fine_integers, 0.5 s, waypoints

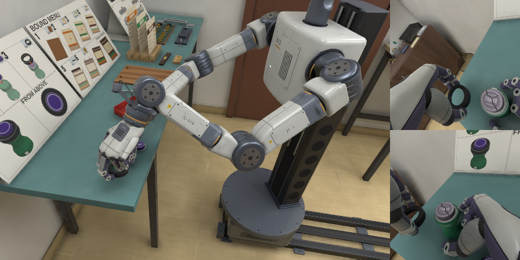R 710 206 16, 15 72 -68, 98 -20 0, 42, tips 15 9 124, 15 88 125, 6 44 73, -10 40 63, -22 39 58. L 704 282 66, 0 0 -100, -78 -62 0, 45, tips 15 -16 124, 24 -76 126, 6 -76 125, -10 -42 56, -22 -42 51. Base. Camera 649 791 599, -21 -75 -63, -97 22 7
70991,20597,1613,-19225,-15766,-8468,4202,1503,895,12408,1452,8816,12476,627,4378,7293,-983,4047,6285,-2156,3930,5764,70382,28183,6581,28271,-13648,11,4499,1500,-1571,12431,2385,-7581,12562,627,-7558,12544,-997,-4200,5613,-2195,-4215,5102,0,0,0

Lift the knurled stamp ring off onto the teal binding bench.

70981,20104,2119,-19190,-15731,-8546,3748,1534,995,12407,1523,8331,12538,627,4369,7457,-986,4048,6561,-2154,3889,5937,70254,28739,1245,27800,-14568,-15,3138,1709,-3328,12168,2281,-6645,12423,619,-6722,12332,-949,-4078,5717,-2161,-4215,5088,5,-1,6
